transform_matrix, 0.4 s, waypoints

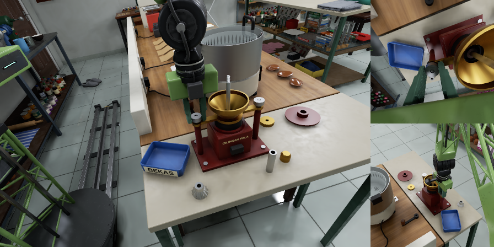R 775 -69 140, 0 0 -100, 98 18 0, 27. Base. Camera 788 -480 461, -8 78 -62, 99 0 -13
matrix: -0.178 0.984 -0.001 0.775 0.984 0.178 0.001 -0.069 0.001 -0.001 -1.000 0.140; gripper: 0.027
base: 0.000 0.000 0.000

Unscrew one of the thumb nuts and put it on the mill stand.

matrix: -0.755 0.655 -0.001 0.774 0.655 0.755 0.000 -0.068 0.001 -0.001 -1.000 0.140; gripper: 0.020
